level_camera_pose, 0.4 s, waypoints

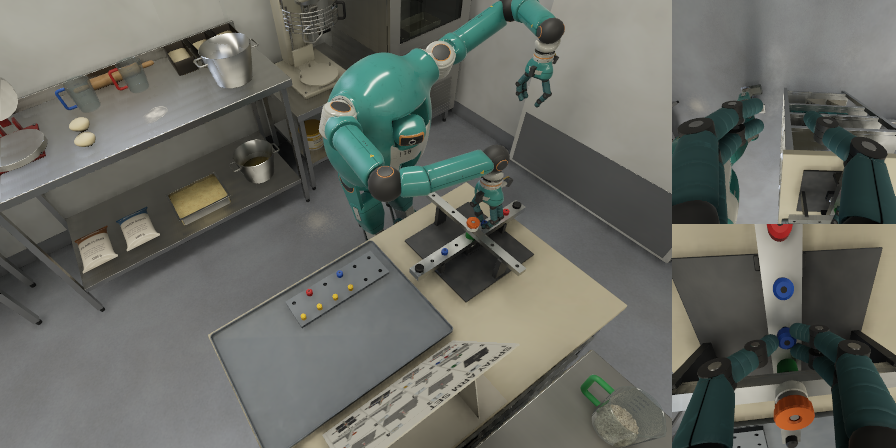R 350 1001 815, 3 100 -8, 54 -8 -84, 10, tips 0 -14 145, 12 14 146, -12 14 146. L 581 878 1235, 0 100 -1, 54 -1 -84, 40, tips 0 29 146, 12 -29 146, -12 -28 146. Base. Camera 1099, -8 76 64, 99 10 0
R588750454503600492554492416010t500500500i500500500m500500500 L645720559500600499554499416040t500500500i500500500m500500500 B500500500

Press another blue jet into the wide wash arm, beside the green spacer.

R588752454504600492554491416000t500507497i500493497m500495498 Lm500499501
